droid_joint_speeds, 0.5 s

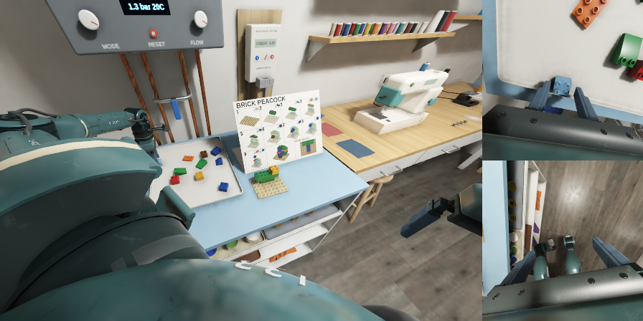R joints 99 41 -86 114 -79 96 -106, 394 -135 1008, 0 0 -100, 0 -100 0, 110. L joints 98 104 -118 71 -85 71 -58, 226 706 817, 1 0 -100, -42 -91 0, 46. Torso joints 363. Base. Head 43 42. Camera 90 57 1297, 54 51 -67, 68 -73 0

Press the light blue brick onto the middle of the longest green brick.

[0.00, 0.00, 0.00, 0.00, 0.00, 0.00, 0.00, 0.00, -0.03, -0.04, -0.10, -0.04, 0.07, -0.11, -0.02, 0.58, 0.000, 0.000, 0.000, 0.000, 0.00, 0.00]
